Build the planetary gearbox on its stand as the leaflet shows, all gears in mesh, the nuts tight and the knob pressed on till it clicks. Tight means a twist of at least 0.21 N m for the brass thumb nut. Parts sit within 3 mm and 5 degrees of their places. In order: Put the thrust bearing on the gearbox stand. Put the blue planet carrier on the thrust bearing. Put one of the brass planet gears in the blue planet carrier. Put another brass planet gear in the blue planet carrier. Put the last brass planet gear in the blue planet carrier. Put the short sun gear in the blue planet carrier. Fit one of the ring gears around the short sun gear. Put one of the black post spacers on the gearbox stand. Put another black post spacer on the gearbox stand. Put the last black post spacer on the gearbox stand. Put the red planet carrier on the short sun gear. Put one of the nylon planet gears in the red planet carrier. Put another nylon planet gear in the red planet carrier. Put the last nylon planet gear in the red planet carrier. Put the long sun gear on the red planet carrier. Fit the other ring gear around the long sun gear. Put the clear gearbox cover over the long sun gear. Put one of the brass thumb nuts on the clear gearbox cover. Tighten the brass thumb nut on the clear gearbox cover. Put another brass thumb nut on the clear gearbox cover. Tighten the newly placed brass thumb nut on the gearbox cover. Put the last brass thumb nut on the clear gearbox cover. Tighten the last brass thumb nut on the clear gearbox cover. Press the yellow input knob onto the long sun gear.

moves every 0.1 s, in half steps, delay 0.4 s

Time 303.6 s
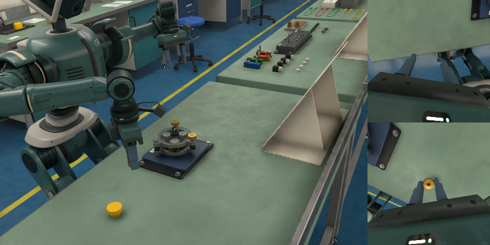C527 R460634454500600499539499408027e385581442 L488622606513598484422500437061e465601681

R520502606500454500500
R518504595500460500500
R515508578500468500500
R512514555500476500500
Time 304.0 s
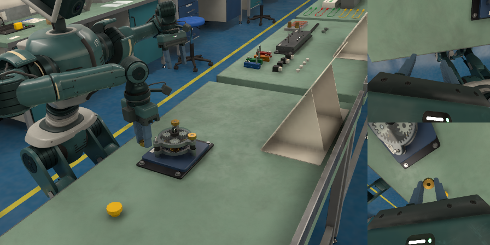C527 R465634479500600500570500428027e396579446 L488622606513598484422500437061e465601681

R507520538500482500500
R504522521
R503520507
R500512500502500500500
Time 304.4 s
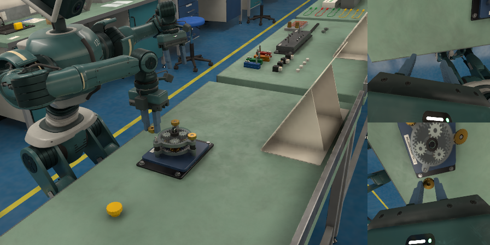C527 R469636499500600499587499451027e409578452 L488622606513598484422500437061e465601681

hold
hold
hold
hold
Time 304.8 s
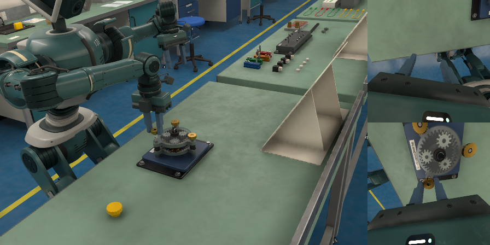C527 R470640503500600499590500456027e413580455 L488622606513598484422500437061e465601681

R500506498
R502512498
R502514498
R500512500
R500512500
R500512500
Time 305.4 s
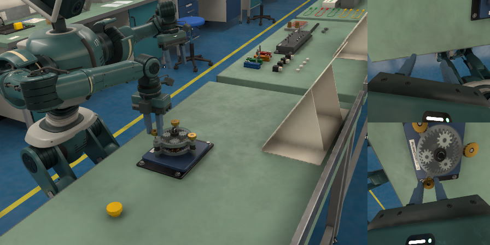C527 R470641503500600500590500456027e412581454 L488622606513598484422500437061e465601681

hold
R500502500
hold
hold
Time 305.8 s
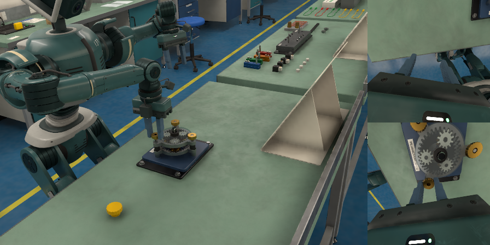C527 R470644502500600500590500456027e413583454 L488622606513598484422500437061e465601681

R500502500500544498500
R500502500500590498500e501488504
R500502500500604500500
R500502500500606500500
R500502500500604498500
R500502500502604498500
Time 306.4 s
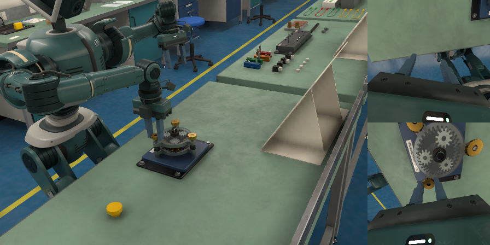C527 R470645503500600500583500444027e413583454 L488622606513598484422500437061e465601681

R500502500502606500500e499484504
R500502500502606500500
R500502500500604500500
R500502500500604500500
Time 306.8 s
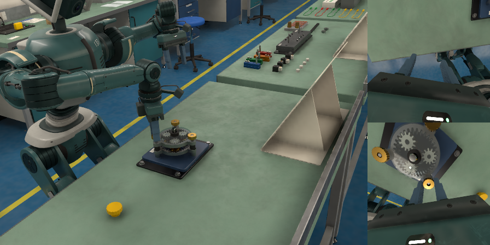C527 R470645503500600499517499402027e413580455 L488622606513598484422500437061e465601681

R500502500502604498500
R500502498502606498500
R500502498502606498500e501484506
R500502498500604500500
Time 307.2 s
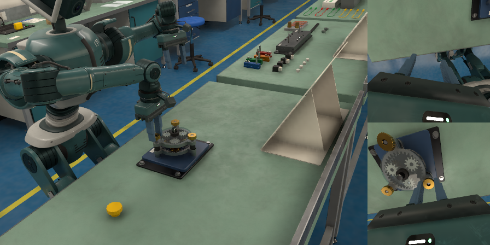C527 R470645503500600499441499420027e413577456 L488622606513598484422500437061e466601681

R500502498500604500500
R500502498502598498500
R500502498500560498500
R500502498500520500500
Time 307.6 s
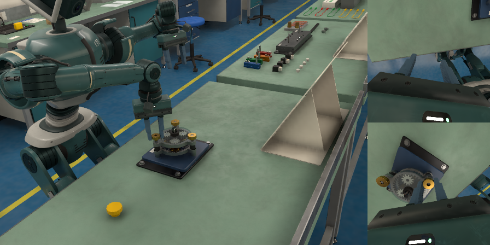C527 R470645503500600500401500487027e413575456 L488622606513598484422500437061e465601681

hold
hold
R500502498500500500515
R500502498500500500508
